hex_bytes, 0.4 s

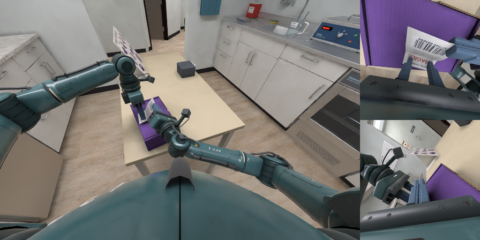R -102 345 377, -47 1 88, 63 70 33, 0. L -169 389 376, 9 99 -14, 46 -17 -87, 36. Base. Head 0 49. Camera 1297, 0 75 66, 100 0 0

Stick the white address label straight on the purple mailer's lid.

800800800800800800FF78037E38A3800800800AC2800800800800800
